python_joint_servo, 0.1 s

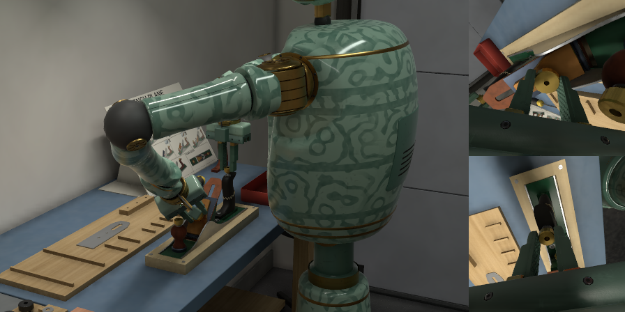R joints 79 26 -92 124 109 -110 -132, 350 -61 1042, 0 1 -100, -100 6 0, 20. L joints 87 54 -129 120 109 -16 175, 351 114 969, -1 -72 -69, 71 48 -52, 30. Torso joints 453. Base. Camera -441 1504 1616, 42 -86 -30, -90 -44 0
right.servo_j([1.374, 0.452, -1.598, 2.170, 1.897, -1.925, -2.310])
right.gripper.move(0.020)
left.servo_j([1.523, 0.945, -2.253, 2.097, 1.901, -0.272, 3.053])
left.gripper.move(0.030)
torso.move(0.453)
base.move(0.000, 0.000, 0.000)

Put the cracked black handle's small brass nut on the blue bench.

right.servo_j([1.371, 0.455, -1.598, 2.169, 1.894, -1.924, -2.314])
right.gripper.move(0.000)
left.servo_j([1.519, 0.943, -2.256, 2.091, 1.912, -0.263, 3.028])
left.gripper.move(0.000)
